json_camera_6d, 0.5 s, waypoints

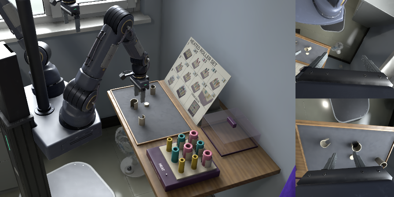R -41 -8 1754, -2 80 60, -49 -53 69, 52. L -385 -372 1793, -2 80 60, -62 -48 62, 110. Base. Camera 1161, 2 -80 -60
{"right": {"position": [-0.041, -0.008, 1.754], "rotation": [-0.870, 0.286, -0.402, -0.493, -0.529, 0.690], "gripper": 0.052}, "left": {"position": [-0.385, -0.372, 1.793], "rotation": [-0.783, 0.361, -0.507, -0.622, -0.483, 0.617], "gripper": 0.110}, "base": [0.000, 0.000, 0.000]}

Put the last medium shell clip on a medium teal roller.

{"right": {"position": [-0.070, -0.010, 1.805], "rotation": [-0.844, 0.312, -0.437, -0.537, -0.517, 0.667], "gripper": 0.052}, "left": {"position": [-0.385, -0.372, 1.793], "rotation": [-0.783, 0.361, -0.507, -0.622, -0.482, 0.617], "gripper": 0.110}, "base": [0.000, 0.000, 0.000]}
